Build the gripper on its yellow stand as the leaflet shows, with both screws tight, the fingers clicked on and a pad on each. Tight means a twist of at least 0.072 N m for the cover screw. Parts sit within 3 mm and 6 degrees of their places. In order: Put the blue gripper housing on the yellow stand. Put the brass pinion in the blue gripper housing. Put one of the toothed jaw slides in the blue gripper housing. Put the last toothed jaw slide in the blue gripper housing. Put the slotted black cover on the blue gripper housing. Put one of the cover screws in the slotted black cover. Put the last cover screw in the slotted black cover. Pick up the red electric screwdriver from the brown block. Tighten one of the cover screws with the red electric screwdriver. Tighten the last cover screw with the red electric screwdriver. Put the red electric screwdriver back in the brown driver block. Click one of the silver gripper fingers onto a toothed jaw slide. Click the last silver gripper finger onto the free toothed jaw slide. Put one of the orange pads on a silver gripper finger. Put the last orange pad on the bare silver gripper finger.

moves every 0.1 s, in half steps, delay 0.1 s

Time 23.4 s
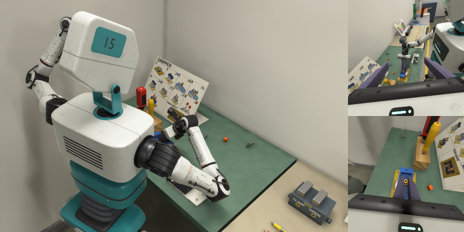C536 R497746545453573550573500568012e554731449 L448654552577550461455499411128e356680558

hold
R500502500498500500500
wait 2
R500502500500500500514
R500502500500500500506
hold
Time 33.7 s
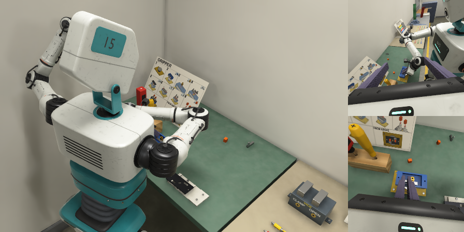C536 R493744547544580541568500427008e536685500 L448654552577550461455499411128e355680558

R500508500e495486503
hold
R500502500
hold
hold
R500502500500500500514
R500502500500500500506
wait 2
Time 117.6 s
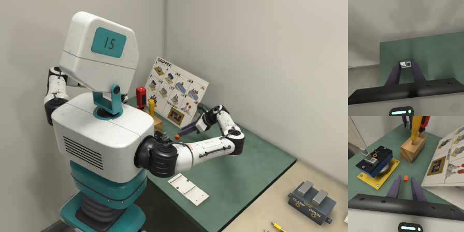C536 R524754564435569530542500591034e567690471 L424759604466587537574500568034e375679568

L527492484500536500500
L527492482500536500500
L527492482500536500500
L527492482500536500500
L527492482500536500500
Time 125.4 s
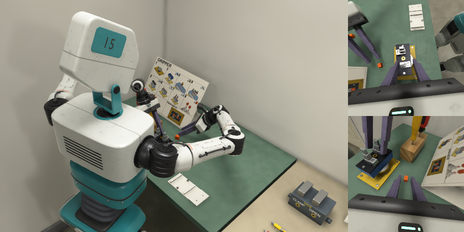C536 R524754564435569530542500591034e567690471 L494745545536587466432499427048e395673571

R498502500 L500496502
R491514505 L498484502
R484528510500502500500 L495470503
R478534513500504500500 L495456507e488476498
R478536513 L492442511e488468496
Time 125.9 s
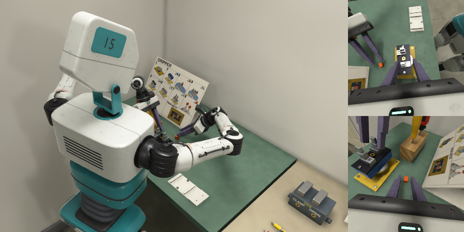C536 R521758566435569531543500590034e566691472 L493741546536587466432499427048e394671571

R480532511500502500500 L493434517498498498500
R487522508 L495434530495492495500
R491512505 L496436550491486490500
R498504502500502498466 L499438569490480486500
R500500500 L502442575488478484500
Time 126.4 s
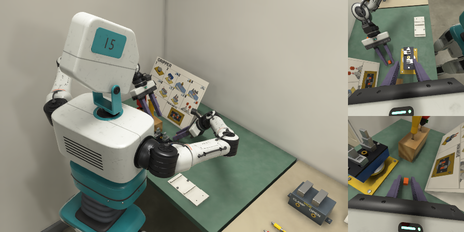C536 R517764568435569531544501590034e563695475 L491723555544583465438500421048e388666570

R500500500500500500500 L502444573488478484500
L501450565490482486500
R500500500 L501458557492484487500
L501470541495488491500
L500478526497492493500
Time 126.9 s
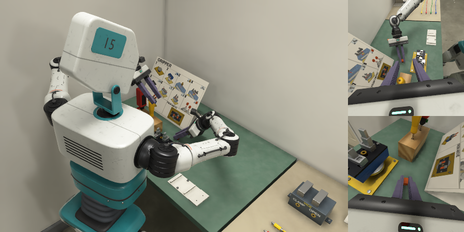C536 R517764568436570532544500590016e563695475 L492709573561573468453500412048e381668569

L500488512
hold
hold
L502502500
hold
R500490500 L500500500
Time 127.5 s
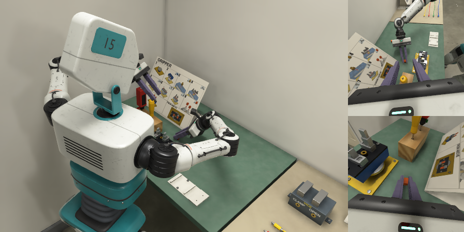C536 R517764568436570532544500590016e563695475 L492707575563571468455500411048e380668568

R500474500
R498464498500508500500
R495468495500520500500
R493474493500530500500
R491476490502534500500e529458462
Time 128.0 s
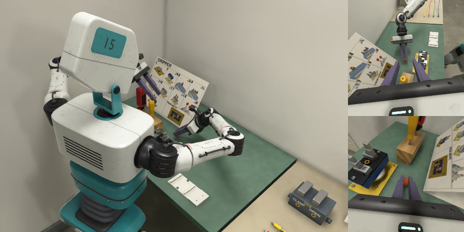C536 R517757567440570538553500584016e567691471 L492707575563571468455500411048e380668568

R492478488500536500500e524446467
R492478488500538502500e515438480
R491480490500534502500
R493482493500528500500
R493486493498526500500
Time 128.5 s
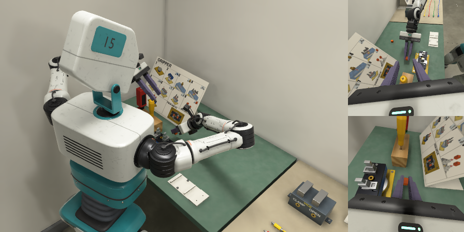C536 R514751564455569557578500562016e572675463 L492707575563571468455500411048e380667568

R492490488498522502500e471408528
R494492489498516502500e489464506
R497494493498514500500
R502494498500514500500
R502492500502514500500
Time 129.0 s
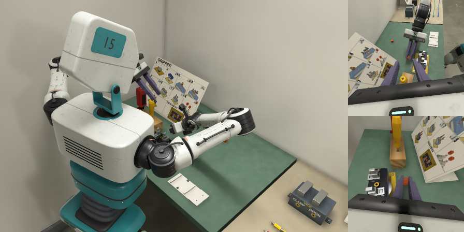C536 R513749562466570563588500548016e569661466 L492707575563571468455500411048e380667568

R498492498500514500500
R497490495500516500500
R495486491500526500500
R496482487500536500500e505536495
R496478487502538500500
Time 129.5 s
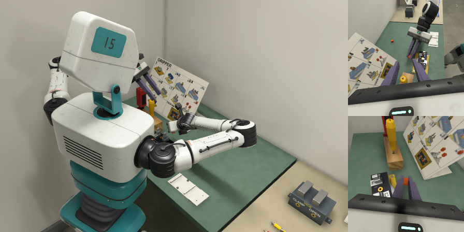C536 R512746560478570568595500530016e573671461 L492707575563571468455500411048e380667568

R494478487502538500500
R494478485500538500500
R494478485500538500500
R494480485500538500500e476498547
R493480483500538500500
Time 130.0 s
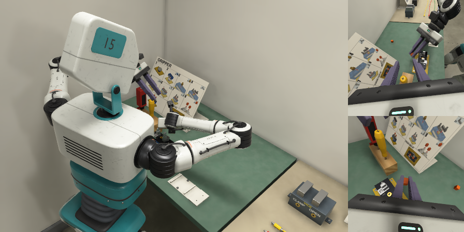C536 R511739556504569572600501494016e571677466 L492707575563571468455500411048e380668568

R495480483500538500500
R495480481498538500500
R493480481498538500500
R493480481500538500500
R493480481500538498500e450492555
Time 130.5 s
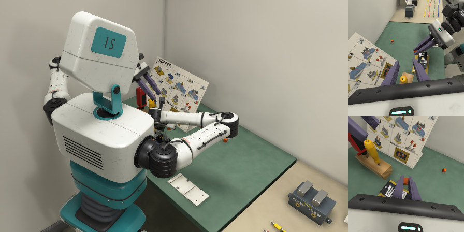C536 R509734551528569566591501460016e561677480 L492707575563571468455500411048e380667568

R493480479498536498500e445472552
R495482481498534500500e453462541
R494486485500528500500e458468532
R496488489500520500500e472474520
R499492494500512500500e482480511
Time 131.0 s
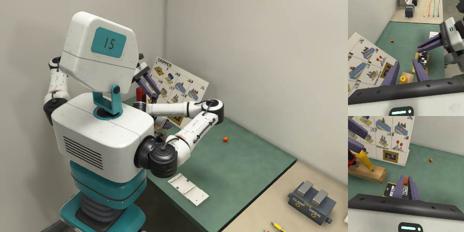C536 R507729546547569554575501434016e548670492 L492707575563571468455500411048e380668568

hold
R500500500
hold
hold
R492502487498502500500e487486506
R484506473496506499500e476474512
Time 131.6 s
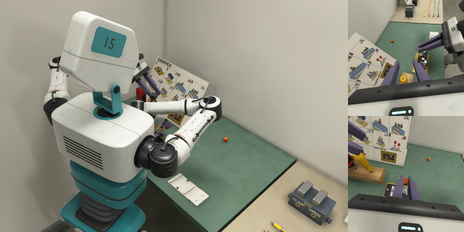C536 R507728546549569552573501431016e546668494 L492707575563571468455500411048e380667568

R484512475e476480512
R490516484498502500500e485488508
R497512491
hold
hold
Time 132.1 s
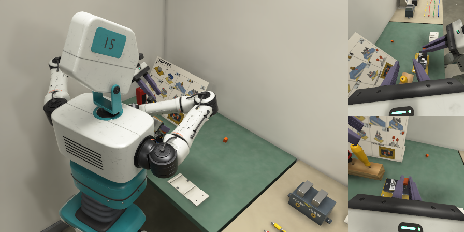C536 R504731541551570550570499429016e541664496 L492707575563571468455500411048e380668568

hold
R500504502e496494501
R502506502502502500500e496490501
R500508500e496488501
R500510500e494486501
R500510500e494486501
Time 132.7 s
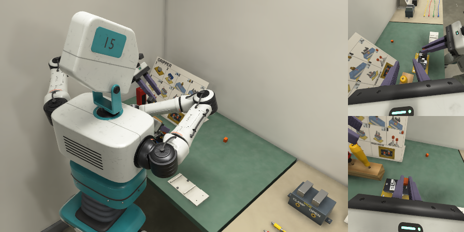C536 R504732541551570550570500428016e540662497 L492707575563571468455500411048e380667568

R500500500e500502500
Re506512499
hold
hold
hold
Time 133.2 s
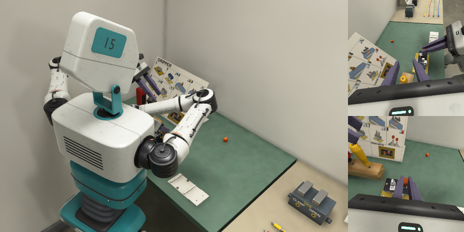C536 R504732541551570550570500428016e540662496 L492707575563571468455500411048e380668568

hold
hold
Re500490498
R500500500500498500500e498482498
Re496476497
hold
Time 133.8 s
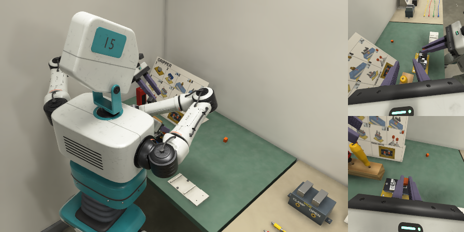C536 R504732541551570550570500429016e540660496 L492707575563571468455500411048e380667568

R500500500500498500500e498488498
hold
R500502500
R500504500
R500508500
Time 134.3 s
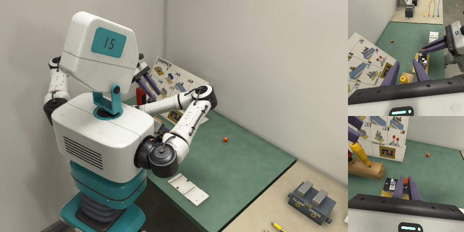C536 R504733541550570551571500430016e539657496 L492707575563571468455500411048e380667568

R500510500
R500510500
R500510500
R500510500
R500510500
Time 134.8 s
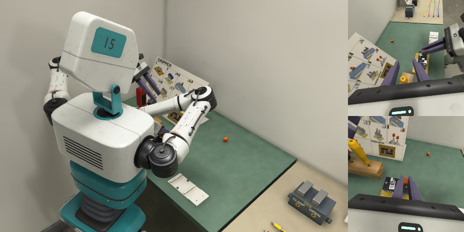C536 R504735541550570551571500430016e539659497 L492707575563571468455500411048e380667568

hold
hold
hold
R500500500500500500500
hold
hold
hold
R500500500500500500514
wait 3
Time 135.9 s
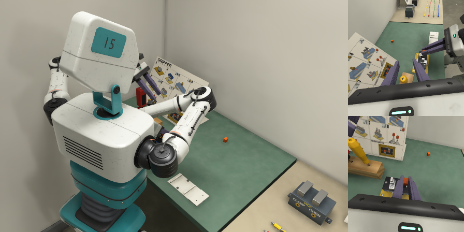C536 R504736541551570551571500430016e539659497 L492707575563571468455500411048e380667568

hold
hold
hold
R498486498498500502500
R497472495
R509466495500498500500
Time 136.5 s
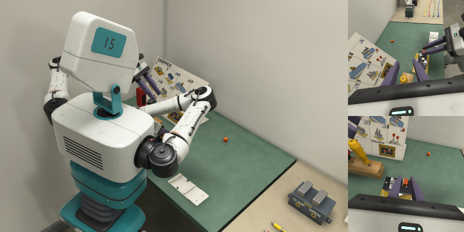C536 R504734540550570550571500430030e539659496 L492707575563571468455500411048e380667568

R528468501
R559492512500498500500
R584520520500496500500
R593534524500494498500
R593536524502494498500e559512447
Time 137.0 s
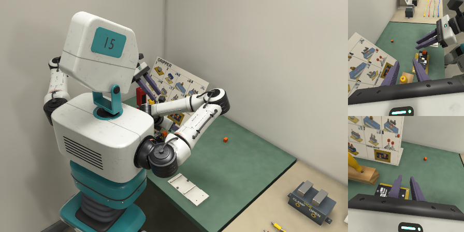C536 R518732543549570552573500432030e550656488 L492707575563571468455500411048e380667568

R593536526502496500500e554512446
R593534526500496500505e550514445
R593534524500494500500e546518445
R593534524502494498500e539518450
R593534524502496498500e534518453
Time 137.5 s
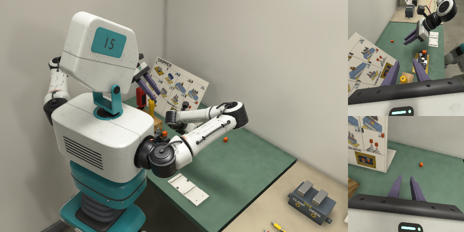C536 R544742550547569555576500435034e564660473 L492707575563571468455500411048e380668568

R593534526502496500500e527520460
R593534526502494500500e522520463
R591534523
R582530522500496500500e516536474
R570526520500496500500e514532478
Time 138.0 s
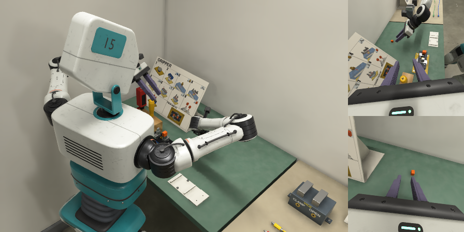C536 R570752557545569557579500439035e571666463 L492707575563571468455500411048e380668568

R555520513502496500500e509520483
R537512510
R519504507
hold
hold
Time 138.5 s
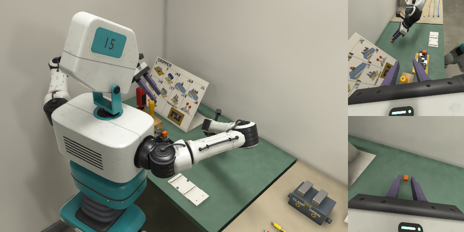C536 R581755560543568559580500440035e574671459 L492707575563571468455500411048e380668568

hold
hold
hold
R498502500
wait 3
R507512507500500498500
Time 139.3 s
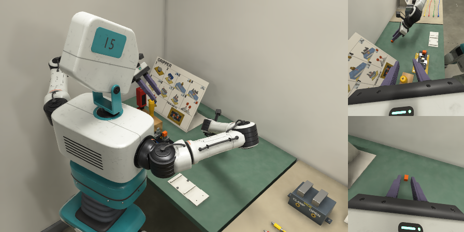C536 R581756560543568559580500440035e574671460 L492707575563571468455500411048e380668568

R513524516
R519530521
R519528521500502498500
R515526517
R510520512
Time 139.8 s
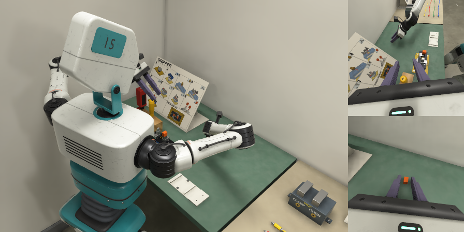C536 R585762565545568558580499440035e572675464 L492707575563571468455500411048e380668568

R505510507
hold
hold
R500500500502500500465
hold
hold
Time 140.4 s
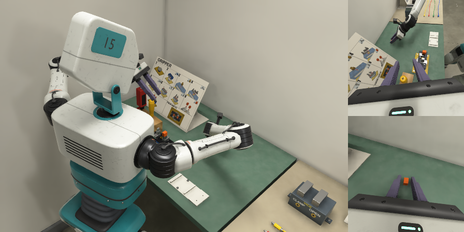C536 R586764566545567559580500440035e571678465 L492707575563571468455500411048e380668568

hold
hold
hold
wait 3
R500482500
R494466497e501472496
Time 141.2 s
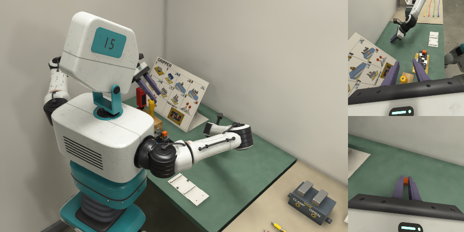C536 R586764566545567559580500440016e571678465 L492707575563571468455500411048e380668568

R470458487
R441460478498502500500
R424460471498504500500
R414460466500506500500
R409460463e492474511
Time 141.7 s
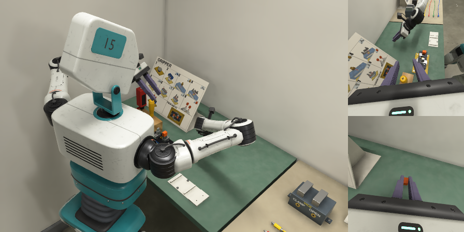C536 R572753560546567558579499438016e572671463 L492707575563571468455500411048e380668568

R409460465500504500500
R409462465498504500500
R409462465498504500500
R407460464500506500500e475478540
R407460464e466478549
